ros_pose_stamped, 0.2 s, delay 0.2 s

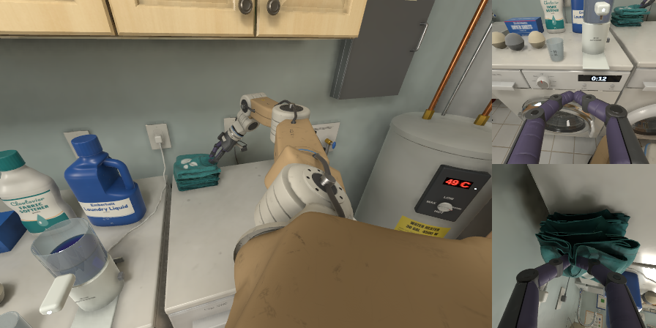R 374 -731 89, 66 9 -75, -34 92 -19, 2, tips 0 -11 145, 0 7 143. L 338 31 61, 54 -73 -41, -81 -59 0, 0, tips 0 7 145, 0 -7 146. Base. Head -75 32. Camera 47 -89 500, 23 -82 -52, -96 -27 0
right_pose: {position: {x: 0.3738, y: -0.7307, z: 0.0895}, orientation: {x: -0.197, y: 0.914, z: -0.028, w: 0.353}}
right_gripper: {position: 0.0022}
right_thumb: {thumb_x: 0.0000, thumb_y: -0.0113, thumb_z: 0.1447}
right_index: {index_x: 0.0000, index_y: 0.0075, index_z: 0.1435}
left_pose: {position: {x: 0.3381, y: 0.0314, z: 0.0607}, orientation: {x: 0.750, y: -0.379, z: 0.483, w: 0.245}}
left_gripper: {position: 0.0000}
left_thumb: {thumb_x: 0.0000, thumb_y: 0.0069, thumb_z: 0.1449}
left_index: {index_x: 0.0000, index_y: -0.0065, index_z: 0.1463}
base: {forward: 0.0000, left: 0.0000, turn_left: 0.000}
head: {pan: -1.302, tilt: 0.550}

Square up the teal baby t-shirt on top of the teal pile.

right_pose: {position: {x: 0.3757, y: -0.7307, z: 0.0951}, orientation: {x: -0.198, y: 0.914, z: -0.028, w: 0.353}}
right_gripper: {position: 0.0006}
right_thumb: {thumb_x: 0.0000, thumb_y: 0.0016, thumb_z: 0.1388}
right_index: {index_x: 0.0000, index_y: -0.0068, index_z: 0.1363}
left_pose: {position: {x: 0.3382, y: 0.0315, z: 0.0607}, orientation: {x: 0.750, y: -0.379, z: 0.484, w: 0.245}}
left_thumb: {thumb_x: 0.0000, thumb_y: 0.0041, thumb_z: 0.1437}
left_index: {index_x: 0.0000, index_y: -0.0034, index_z: 0.1445}
base: {forward: 0.0001, left: -0.0002, turn_left: 0.000}
